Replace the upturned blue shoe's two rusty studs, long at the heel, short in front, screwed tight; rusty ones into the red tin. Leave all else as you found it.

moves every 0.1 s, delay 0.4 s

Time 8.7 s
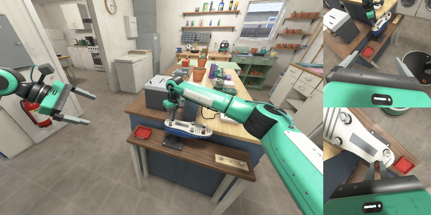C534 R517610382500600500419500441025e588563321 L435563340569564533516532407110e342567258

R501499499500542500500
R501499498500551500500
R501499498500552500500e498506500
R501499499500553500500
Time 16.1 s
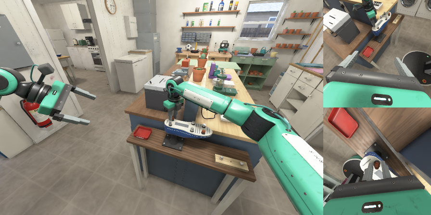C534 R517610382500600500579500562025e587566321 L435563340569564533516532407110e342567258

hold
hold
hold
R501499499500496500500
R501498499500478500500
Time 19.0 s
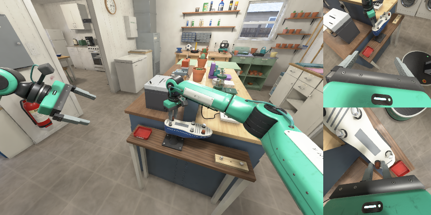C534 R517609382500600500418500443025e587563321 L435563340569564533516532407110e342567258

R501500499500552500500
R501499499500553500500
R501499498500553500500
R501499498500553500500
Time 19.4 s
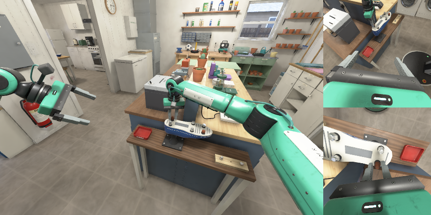C534 R517609382500600499401500513025e587564321 L435563340569564533516532407110e342567258

R501499499500553500500
R501499499500553499500
R501500499500552499500
R501500499501552500500
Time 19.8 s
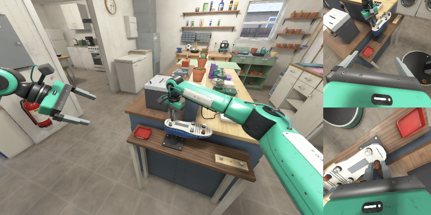C534 R517609382500600499439500580025e587565321 L435563340569564533516532406110e342567258

R501499499501553500500
R501499498500553500500
R500499498500550500500
R500499499501531500500
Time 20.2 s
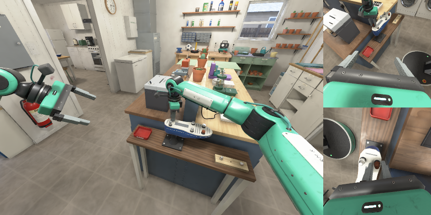C534 R517610382500600499513501599025e587566321 L435563340569564533516532407110e342567258

R501498499501511500500
hold
R501499499500500500475
hold
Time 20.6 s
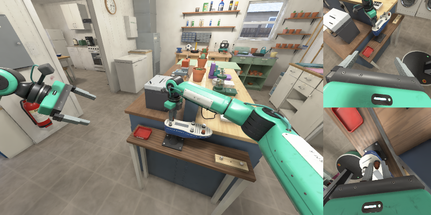C534 R517610382500600500576500565025e587566321 L435563340569564533516532407110e342567258

hold
hold
R501499499500496500500
R501499499500478500500
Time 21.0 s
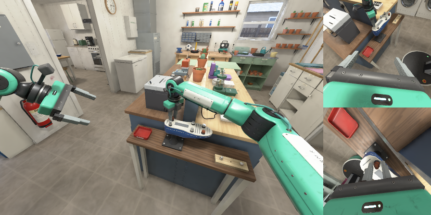C534 R517609382500600500579500562016e587566321 L435563340569564533516532407110e342567258

R501499499500459500500
R501499499500449500500
R501499499500447500500
R501499499500447500500
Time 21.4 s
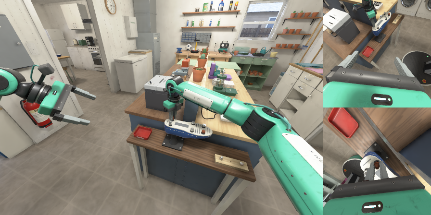C534 R517609382500600500575500567015e587566321 L435563340569564533516532407110e342567258

R501499499500447500500
R501499499499447500500
R501498499499447500500
R501498499500447500500
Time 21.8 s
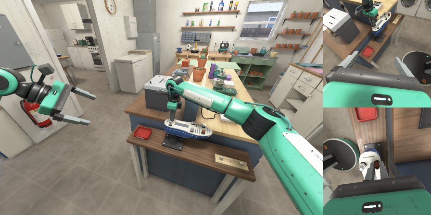C534 R517609382500600500510500600015e587565321 L435563340569564533516532407110e342567258

R501498499500447500500
R501498499500448500500
R501498499500447500500
R502498499500447500500
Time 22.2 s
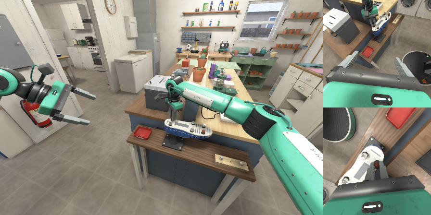C534 R517609382500600500436500577015e587564321 L435563340569564533516532407110e342567258

R502498499500447500500
R502498499500447500500
R502498499500451500500
R502498499500469500500
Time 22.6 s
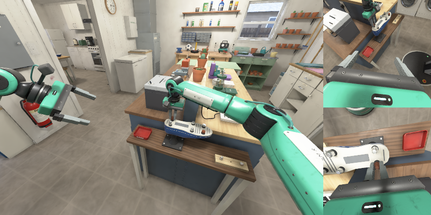C534 R517609382500600500402500519015e588563321 L435563340569564533516532407110e342567258

hold
hold
R502498499500500499500
hold
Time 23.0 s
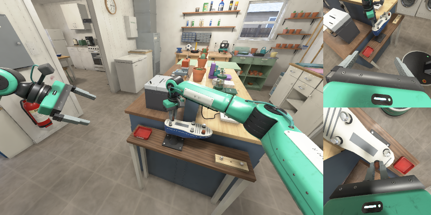C534 R517609382500600500419500441015e588563321 L435563340569564533516532407110e342567258

R502498499500501500510
R502498499500501500500
hold
hold
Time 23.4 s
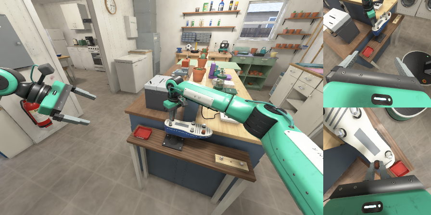C534 R517609382500600500422500437015e588562321 L435563340569564533516532407110e342567258

R500499499500504500500
R500499499500522500500e497505500
R501499498500541500500
R501500498500551500500
